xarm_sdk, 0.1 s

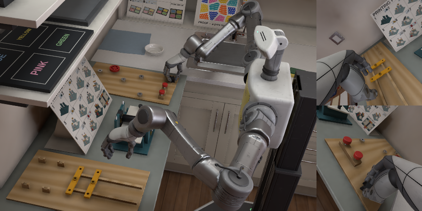R 494 -405 32, 0 0 -100, 92 40 0, 16, tips 16 34 134, 24 66 135, 7 65 135, -11 64 131. L 567 422 213, 0 0 -100, -100 -1 0, 47, tips 13 -19 134, 25 -82 135, 6 -83 135, -12 -83 131. Base. Camera 282 1447 1235, 12 -79 -60, -98 -19 6
right.set_servo_cartesian([494.0, -405.3, 32.3, -179.8, -0.1, 113.7])
right.set_gripper_position(129)
right.move_thumb(15.8, 33.8, 134.0)
right.move_index(24.0, 66.3, 134.8)
right.move_middle(7.0, 65.2, 134.8)
right.move_ring(-11.2, 63.5, 131.2)
left.set_servo_cartesian([567.0, 421.5, 212.7, -179.7, -0.1, -89.6])
left.set_gripper_position(382)
left.move_thumb(13.5, -19.5, 134.0)
left.move_index(25.3, -82.0, 135.3)
left.move_middle(6.3, -82.7, 135.2)
left.move_ring(-11.6, -83.1, 131.2)
base.move(0.0, 0.0, 0.0)

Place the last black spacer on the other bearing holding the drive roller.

right.set_servo_cartesian([494.4, -404.7, 42.5, -179.8, -0.1, 113.7])
right.set_gripper_position(6)
right.move_thumb(18.8, 60.9, 123.0)
right.move_index(22.5, 52.0, 129.3)
right.move_middle(6.5, 56.9, 131.2)
right.move_ring(-11.2, 60.5, 130.2)
left.set_servo_cartesian([567.1, 421.7, 212.5, -179.8, -0.1, -89.6])
left.set_gripper_position(381)
left.move_thumb(13.3, -19.6, 134.0)
left.move_index(25.3, -81.8, 135.3)
left.move_middle(6.3, -83.2, 135.2)
left.move_ring(-11.6, -83.1, 131.3)
base.move(0.1, 0.0, 0.0)
